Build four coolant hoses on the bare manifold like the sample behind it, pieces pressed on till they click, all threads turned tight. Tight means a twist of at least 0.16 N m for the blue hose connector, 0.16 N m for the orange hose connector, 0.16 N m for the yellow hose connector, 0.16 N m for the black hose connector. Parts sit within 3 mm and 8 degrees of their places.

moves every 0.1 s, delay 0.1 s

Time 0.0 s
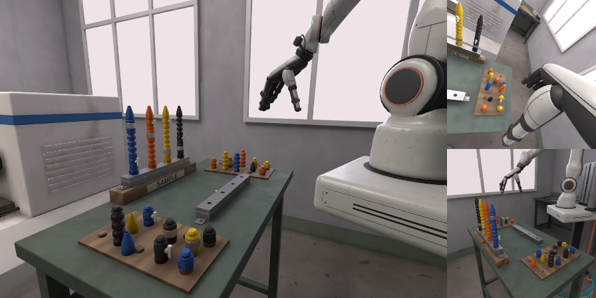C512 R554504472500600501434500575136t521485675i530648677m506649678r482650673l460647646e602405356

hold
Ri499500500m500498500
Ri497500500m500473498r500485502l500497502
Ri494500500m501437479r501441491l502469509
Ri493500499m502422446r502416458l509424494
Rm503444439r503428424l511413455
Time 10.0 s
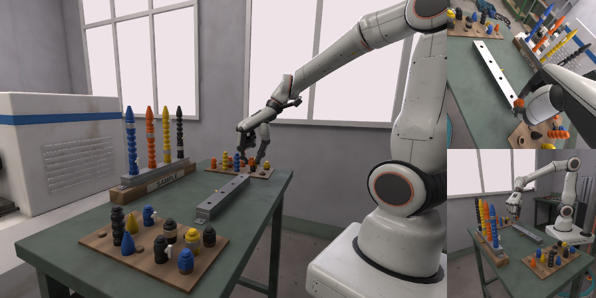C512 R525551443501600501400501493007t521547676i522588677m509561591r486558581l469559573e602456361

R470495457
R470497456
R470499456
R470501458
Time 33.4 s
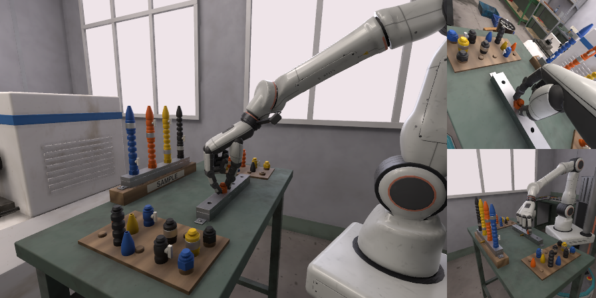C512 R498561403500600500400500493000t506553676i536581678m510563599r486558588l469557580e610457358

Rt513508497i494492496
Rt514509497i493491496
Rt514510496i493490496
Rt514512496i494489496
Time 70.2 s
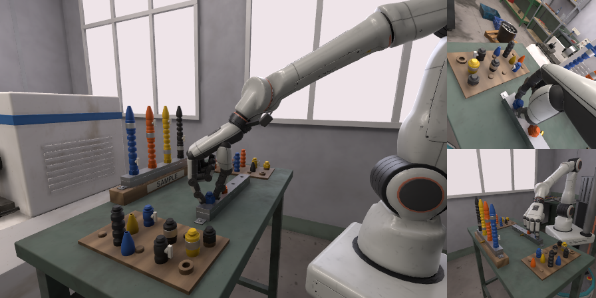C512 R489561386500600500400500493005t511547676i530585678m510562599r486558589l469558579e611457360

Rt512513496i495487496
Rt510515496
Rt504499499i498502499
Rt502496499i500504499
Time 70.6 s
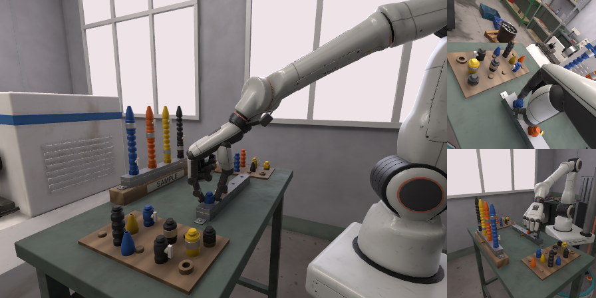C512 R489561386500600500400500493009t519544677i522587678m510562599r486558589l469558579e612457360

R501500500t499497499i502504499
Rt492499500i507501500
Rt486504500i513496500
Rt483508500i515492500
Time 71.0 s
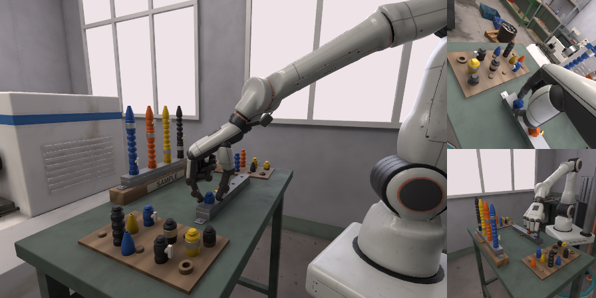C512 R489561386500600500400500493014t518541676i525591677m510562599r486558589l469558579e612457360

Rt489509500i511491500
Rt498510500i502491499
Rt507512499i495488497
Rt511513498i493487496
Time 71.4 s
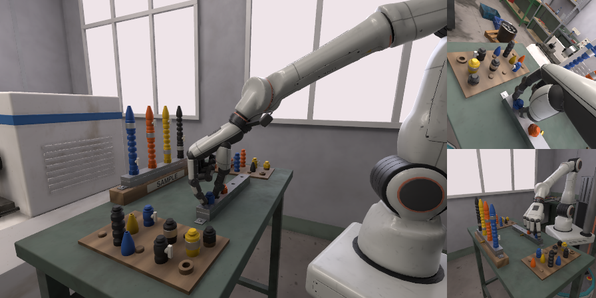C512 R489561386500600500400500493000t503552676i539580677m510562599r486558589l469558579e612457360

Rt511507499i494490497
Rt511507499i495491497
Rt512507499i495491497
Rt513508498i494491496
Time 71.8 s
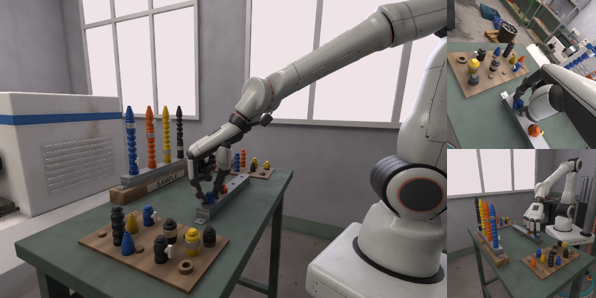C512 R489561386500600500400500493000t506551676i536580678m510562599r486558589l469558579e612457360

Rt514508497i493491495
Rt514510496i493490495
Rt514511496i494489495
Rt513513496i495488496
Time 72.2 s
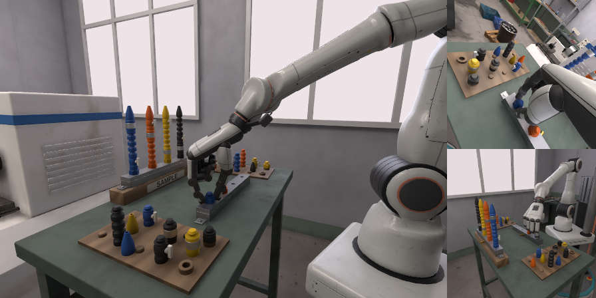C512 R489561386500600500400500493006t513546676i529585678m510562599r486558589l469558579e611457360

Ri496487496
Rt504500500i496501500
Rt502497500i499504500
Rt501496499
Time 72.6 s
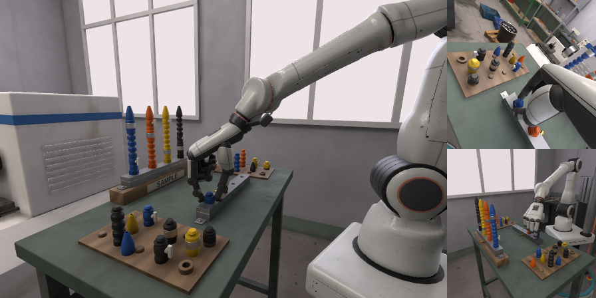C512 R489561386500600500400500493011t520543677i522588678m510562599r486558589l469558579e611457360

Rt495498499i505502499
Rt488502500i511498500
Rt483507500i515494500
Rt486509500i514491500
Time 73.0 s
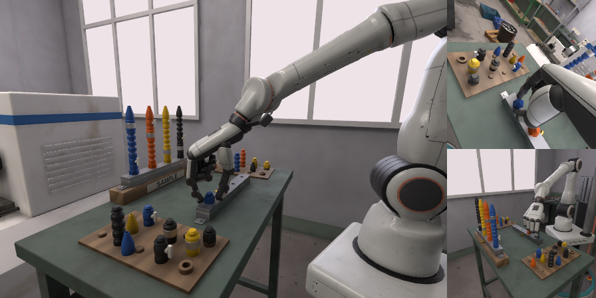C512 R489561386500600500400500493013t512542676i530590678m510562599r486558589l469558579e612457360

Rt494510500i506491499
Rt504511499i498489498
Rt510513498i493487496
Rt512508499i494490497
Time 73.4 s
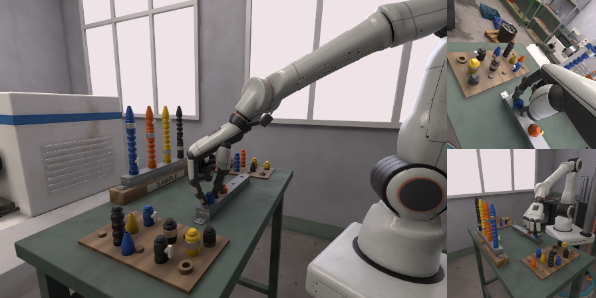C512 R489561386500600500400500493000t504553676i539579677m510562599r486558589l469558579e612457360

hold
Rt512506499i495491497
Rt513507498i494491496
Rt514508498i493491496
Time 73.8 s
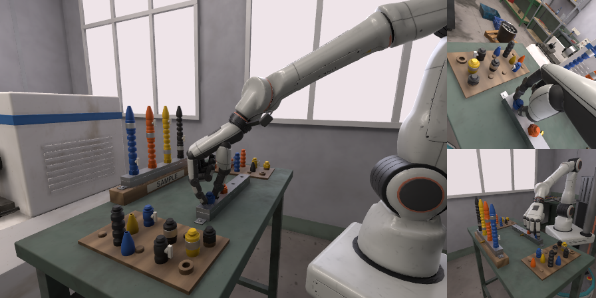C512 R489561386500600500400500493000t507551676i536581678m510562599r486558589l469558579e611457360

Rt514509497i492491495
Rt514511496i493490495
Rt513512496i494488495
Rt512514496i496487496
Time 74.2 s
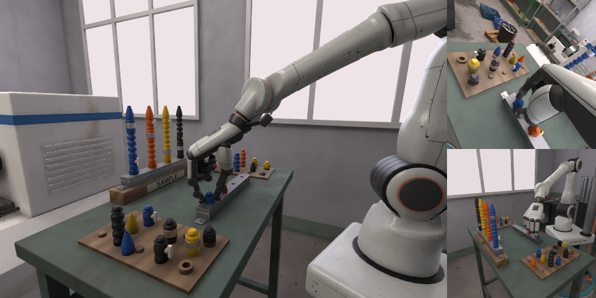C512 R489561386500600500400500493008t514545676i527586678m510562599r486558589l469558579e611457360

Rt505500500i496500500
Rt503498500i498502500
Rt502496499i500504499
Rt498497499i503503499
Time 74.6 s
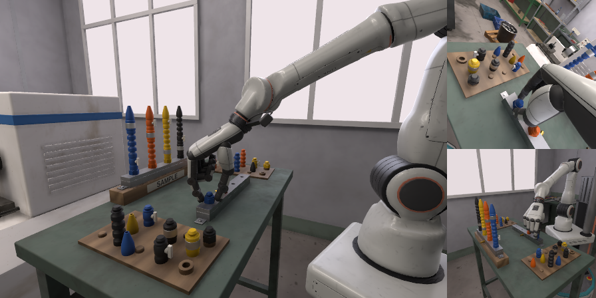C512 R489561386500600500400500493012t520542677i522589678m510562599r486558589l469558579e612457360

Rt491500500i509500500
Rt485505500i514495500
Rt484509500i515491500
Rt491510500i509491500
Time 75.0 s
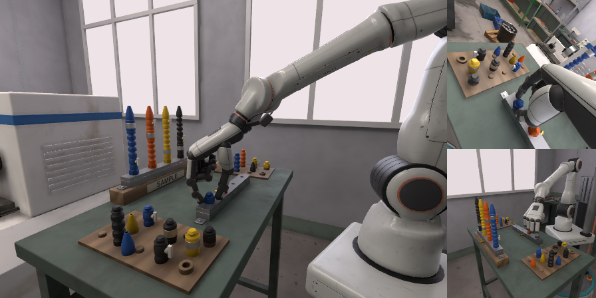C512 R489561386500600500400500493011t509543676i534588678m510562599r486558589l469558579e612457360

Rt500511500i501490499
Rt508512499i494488497
Rt511512498i493487496
Rt511507499i494491497
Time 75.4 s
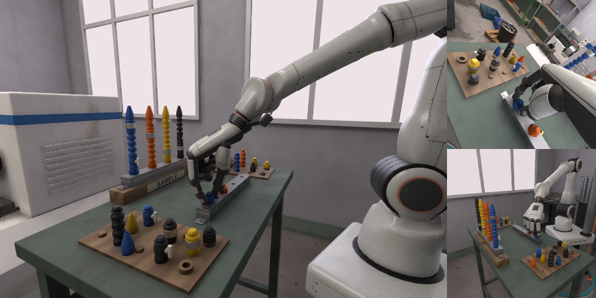C512 R489561386500600500400500493000t504553677i539579678m510562599r486558589l469558579e612457360

Rt512506499
Rt512507498i494491496
Rt513508498i494491496
Rt514509497i493491495
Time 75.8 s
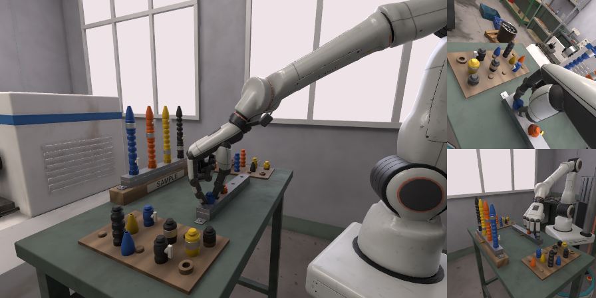C512 R489561386500600500400500493001t508550676i534582678m510562599r486558589l469558579e611457360

Rt514510496i493490495
Rt514511496i494489495
Rt513513496i495487496
Ri497487496
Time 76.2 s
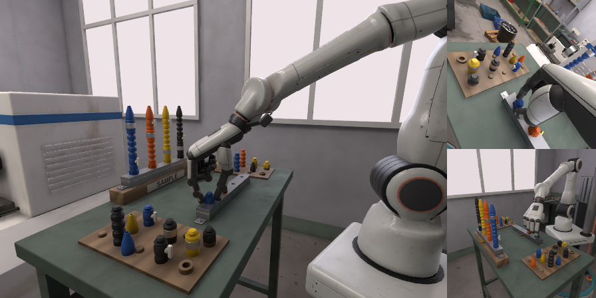C512 R489561386500600500400500493008t516545676i526586678m510562599r486558589l469558579e611457360

Rt504499500i497501500
Rt501496499i499504499
Ri501504499
Rt494499500i507501500
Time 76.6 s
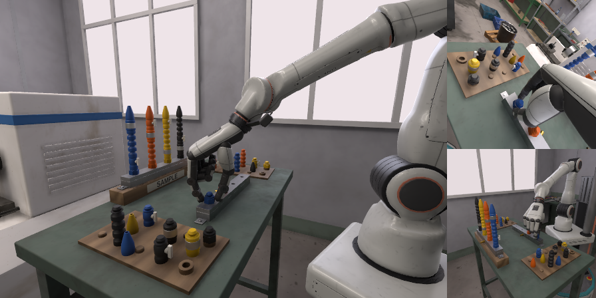C512 R489561386500600500400500493012t520542677i522589678m510562599r486558589l469558579e611457360

Rt487503500i513497500
Rt483508500i515493500
Rt487509500i511491500
Rt496510500i504491499
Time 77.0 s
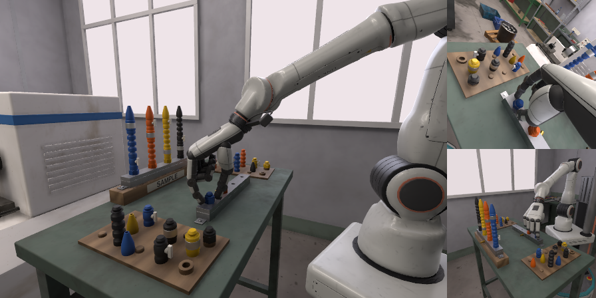C512 R489561386500600500400500493007t505545676i537586678m510562599r486558589l469558579e612457360

Rt506512499i497489498
Rt511513498i494487496
Rt511507499i494490497
Rt511506499
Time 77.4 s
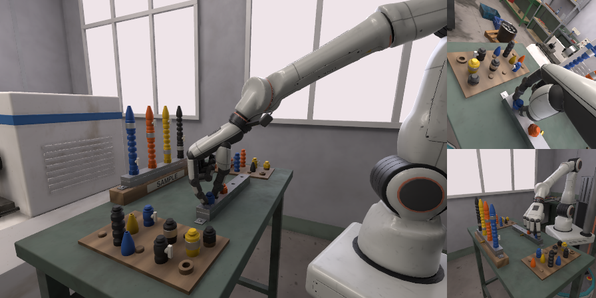C512 R489561386500600500400500493000t505553676i538579678m510562599r486558589l469558579e612457360

Rt512506499i494491497
Rt513507498i494491496
Rt513508498i493491496
Rt514510497i493490495
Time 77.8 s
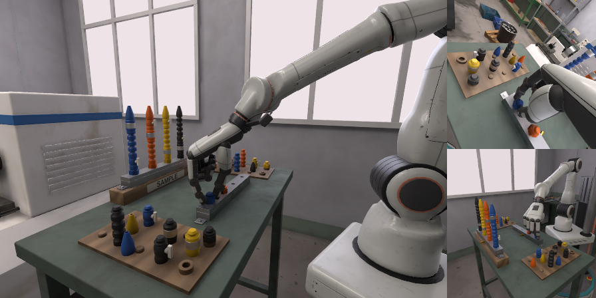C512 R489561386500600500400500493002t509549676i534582678m510562599r486558589l469558579e611457360

Rt514511496i493489495
Rt513513496i494488495
Rt512514496
Rt505500500i497500500
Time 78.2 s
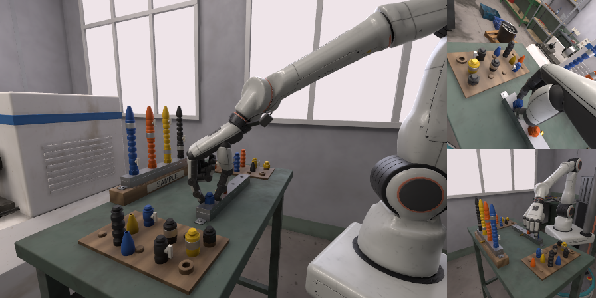C512 R489561386500600500400500493009t517544677i524586678m510562599r486558589l469558579e611457360

Rt503497500i498503500
Rt501496499i499504499
Rt497498499i504502499
Rt490501500i511499500
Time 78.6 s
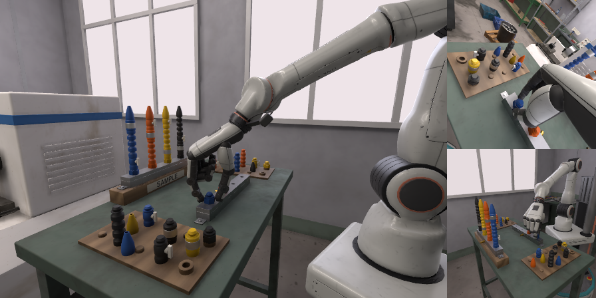C512 R489561386500600500400500493014t520541676i522590677m510562599r486558589l469558579e612457360

Rt484506500i515495500
Rt485509500i514492500
Rt492510500i507491500
Rt502511499i499490498
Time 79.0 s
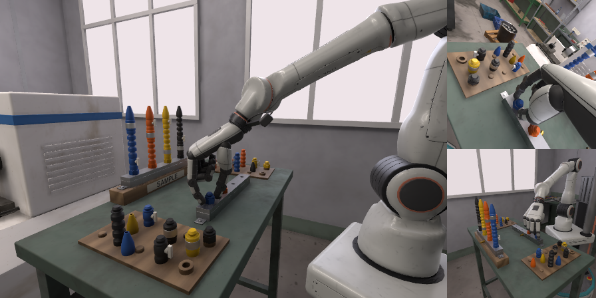C512 R489561386500600500400500493005t503547676i539584678m510562599r486558589l469558579e612457360

Rt509513499i494487497
Rt510512498i493487496
Rt511506499i494491497
Rt512506499
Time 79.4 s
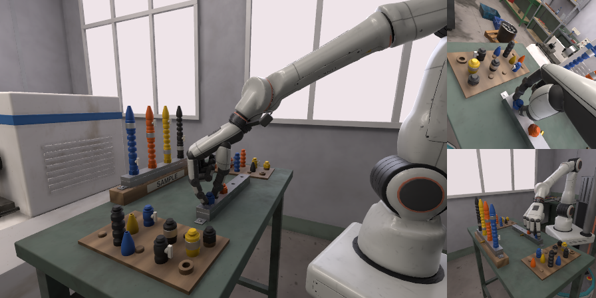C512 R489561386500600500400500493000t505553676i537579678m510562599r486558589l469558579e612457360

Rt513506498i494492496
Rt513508498i494491496
Rt514509497i493490495
Rt514510496i494489495
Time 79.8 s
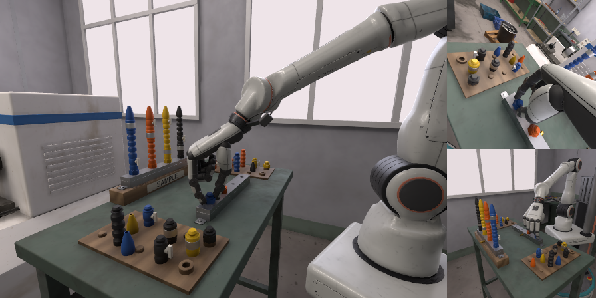C512 R489561386500600500400500493003t510548677i532584678m510562599r486558589l469558579e611457360

Rt513512496i494488495
Rt512513496i495487496
hold
Rt504499500i498502500
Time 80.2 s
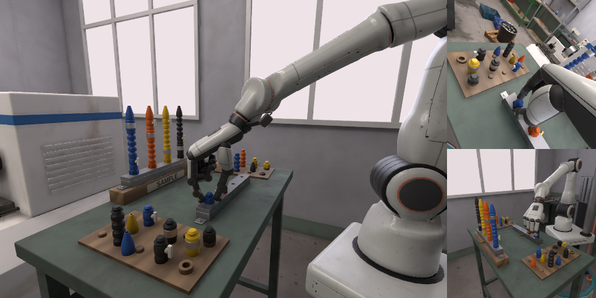C512 R489561386500600500400500493009t518544677i523587678m510562599r486558589l469558579e611457360

Rt502496499i500504499
Rt499496499i502504499
Rt492499500i508501500
Rt485504500i513496500
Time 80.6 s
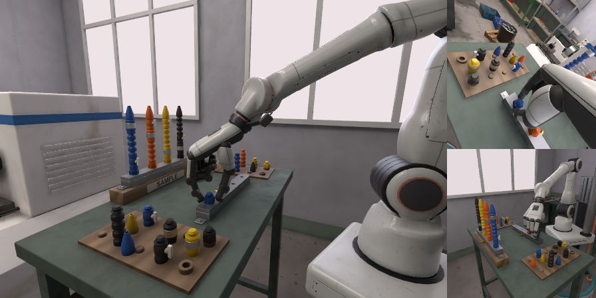C512 R489561386500600500400500493015t520540676i523590677m510562599r486558589l469558579e612457360

Rt483509500i515492500
Rt489510500i511491500
Rt499510500i503491499
Rt507512499i495488497
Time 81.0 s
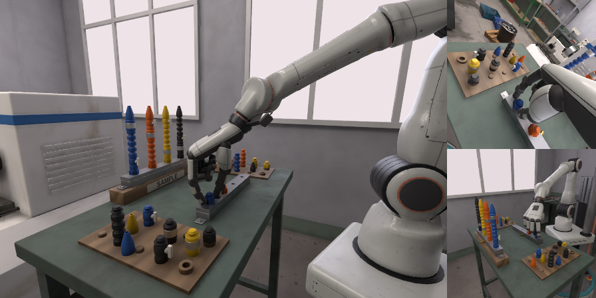C512 R489561386500600500400500493002t502549676i540582678m510562599r486558589l469558579e612457360

Rt511513498i493487496
Rt511507499i494491497
hold
Rt512506499i494491497
